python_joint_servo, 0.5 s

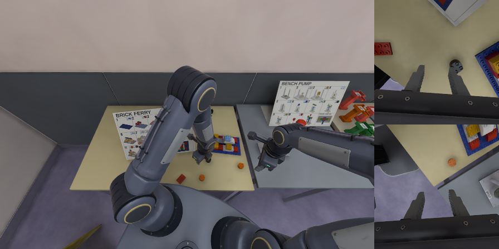R joints -7 18 4 122 -30 47 -49, 367 -178 241, -1 -1 -100, 99 -16 0, 46. L joints -36 57 -19 117 -11 16 99, 366 63 79, 0 0 -100, 89 -45 0, 46. Torso joints 583. Base. Camera 49 30 828, 55 21 -81, 35 -94 0
right.servo_j([-0.114, 0.322, 0.064, 2.135, -0.515, 0.817, -0.853])
right.gripper.move(0.046)
left.servo_j([-0.628, 0.992, -0.324, 2.049, -0.194, 0.277, 1.719])
left.gripper.move(0.046)
torso.move(0.583)
base.move(0.000, 0.000, 0.000)

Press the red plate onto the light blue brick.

right.servo_j([-0.115, 0.325, 0.064, 2.133, -0.515, 0.818, -0.852])
left.servo_j([-0.627, 0.993, -0.322, 2.048, -0.195, 0.278, 1.718])
base.move(-0.074, -0.064, 0.085)
